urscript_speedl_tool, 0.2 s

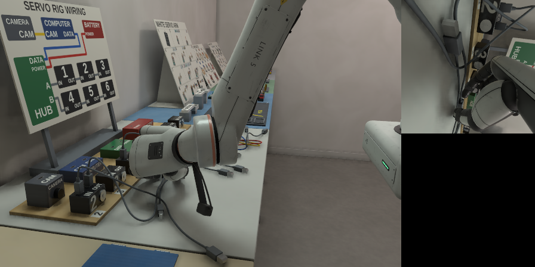R -86 321 780, 9 51 86, -99 0 10, 10, tips 29 37 177, 30 86 178, 8 53 98, -14 52 85, -30 52 80. Base. Camera 344, 0 28 96, 100 -1 0

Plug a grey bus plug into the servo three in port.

speedl(in_tool([-0.012, -0.003, 0.017, 0.00, 0.00, 0.00]), a=5)
rq_move(237)
set_thumb([0.001, 0.006, 0.000])
set_index([0.005, -0.006, 0.000])
set_middle([0.000, 0.000, 0.000])
set_ring([0.000, 0.000, 0.000])
set_little([0.000, 0.000, 0.000])
set_base([0.000, 0.000, 0.00])
